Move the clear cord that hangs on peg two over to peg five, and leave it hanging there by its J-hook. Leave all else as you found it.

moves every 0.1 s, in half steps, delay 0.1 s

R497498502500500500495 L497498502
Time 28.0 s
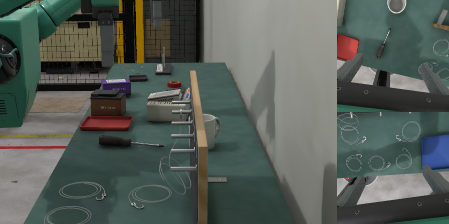C516 R471549509501600500509499400110e391535486 L490552648500600500508500400110e456511735

R501504512500500497500e498496501
R508516526500502493490e491488504
R518530546500502486500e481476508
R527544566501504477489e483486504
R531552579502506472500e498510497
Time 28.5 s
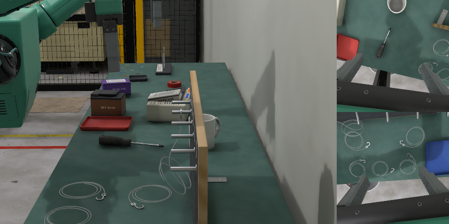C516 R474554516508600499507499400085e388532487 L490552648500600501508501400110e456511735

R535558585502504472489e513526491
R538560586502504472500
R538558586502504472489
R535558588503506469500
R535558588503506469490
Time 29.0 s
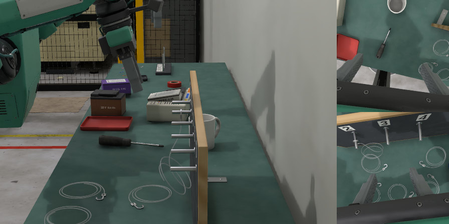C516 R485570538533594499502498400062e391535486 L491552648500600501508501400110e456511734

R534554584502504472500
R533552579502504472496
R527544566503504476500
R517530549503502483500
R511514529502500489500
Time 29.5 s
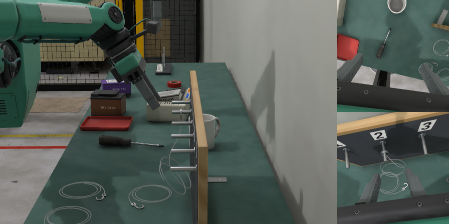C516 R494584558554584498498499400048e401527490 L491552648500600501508501400110e456511734

hold
R498498504
hold
hold
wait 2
R495496503
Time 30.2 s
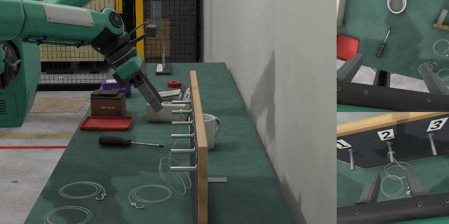C516 R495586560557582499498500400048e404525491 L490552648500600500508501400110e456511734

hold
hold
hold
R510502500500500500497
R522508499500500500495
R532514500
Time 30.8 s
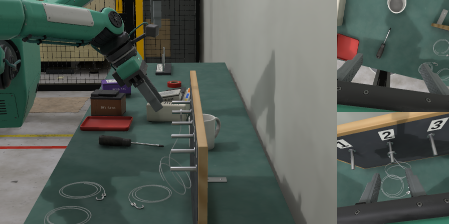C516 R496586560557582499498500400045e405525491 L490552648500600500508501400110e456511734

R538516498500500500497
R539516497
R538516498500500497500
R530514498
R522508499
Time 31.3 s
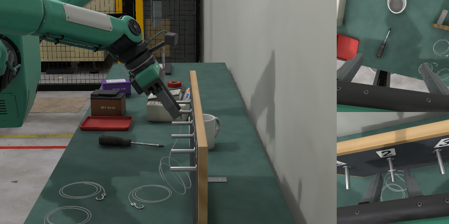C516 R506590560557582499498500400040e413521495 L490552648500600501508501400110e456511734

R511502502
R501500502500500500497
hold
R498496501500500500476
hold
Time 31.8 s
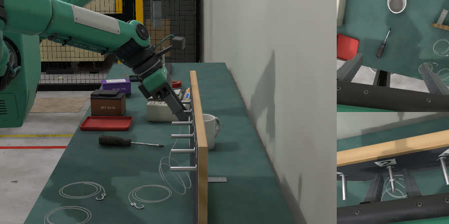C516 R510592559557582499498500400037e415520496 L490552648500600500508501400110e456511734

hold
R497498502
R497498502500500500495
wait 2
R490494502
R481490501
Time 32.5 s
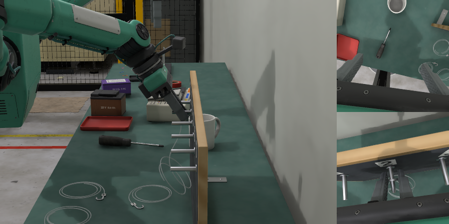C516 R510592559557582499498500400019e416520496 L490552648500600500508501400110e456511734

R467490501
R455494502
R451498500
R451498493
R459498473
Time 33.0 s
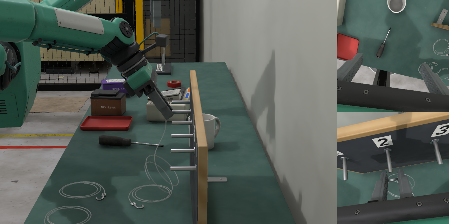C516 R500591559558582499498500400019e409525492 L490552648500600500508500400110e456511734

R470496450e450606457
R484496445e453582467
R495498447e458504495
R498496445497500500500e450458508
R497494436e445468509
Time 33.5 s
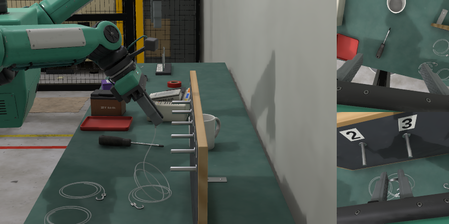C516 R495591546557582499498501400019e395540485 L490552648500600501508501400110e456511734

R500492420e440472508
R500494410
R501494407
R502494408
R501494411
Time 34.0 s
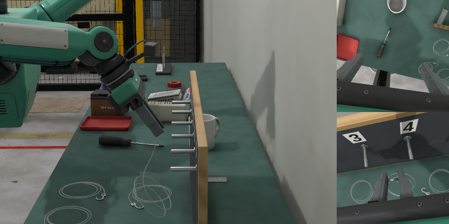C516 R495590523557582499499500400019e380531488 L490552648500600501508501400110e456511734

R502494413
R502492413
R500494424
R500496437
R499496454
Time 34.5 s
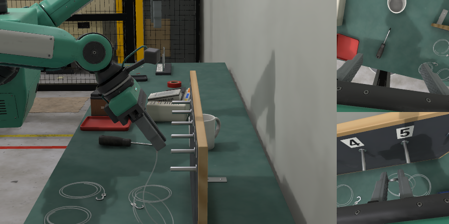C516 R496589500557582499498500400019e373530489 L490552648500600500508501400110e456511735

R501496470
R500496486
R498496497
hold
hold
hold
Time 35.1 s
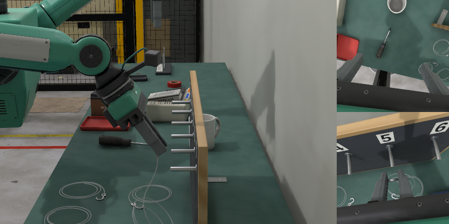C516 R496588493557582499498500400019e373531489 L490552648500600500508500400110e456511735

hold
R506502501
R514508500
R519510499
R522508499
R523504501
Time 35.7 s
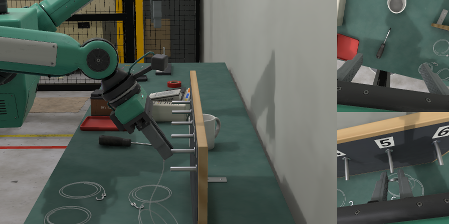C516 R500590493557582499498500400019e376533488 L490552648500600500508501400110e456511735

R524500500
R524498500
R523498501
R518502502
R511504502
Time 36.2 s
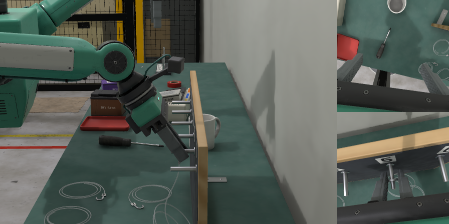C516 R507591493557582499498500400019e383538485 L490552648500600500508501400110e456511735

hold
hold
hold
hold
R500498503500500500526
hold
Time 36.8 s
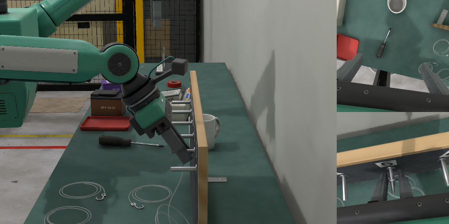C516 R508592493557582499498500400019e384540485 L490552648500600500508501400110e456511735

hold
R497496502
R494496502499500498510
R487490502
R475480503500500500523
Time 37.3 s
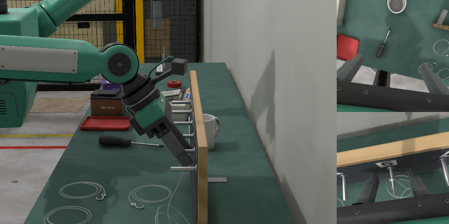C516 R508592493558582499498500400055e384540485 L490552648500600500508501400110e456511735

R458468503
R446460503500500500525
R441456503
R443458503500500500511
R456468504
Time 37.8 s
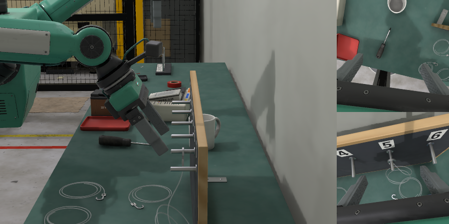C516 R496583493558582498498500400110e373531489 L490552648500600500508500400110e456511735

R472480502
R487490502
hold
hold
hold
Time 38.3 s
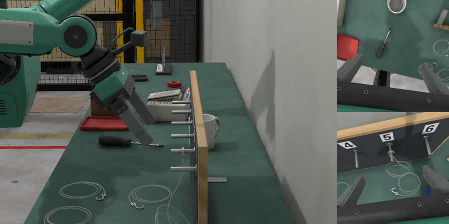C516 R491580493557582499498500400110e366529491 L491552648500600501508501400110e456511734

hold
hold
hold
hold
hold
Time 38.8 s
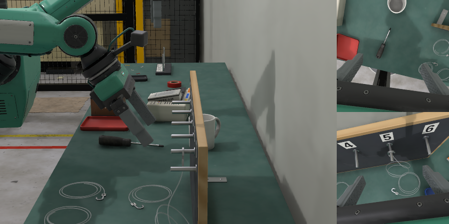C516 R491580493557582499498500400110e366529491 L490552648500600500508501400110e456511735

done
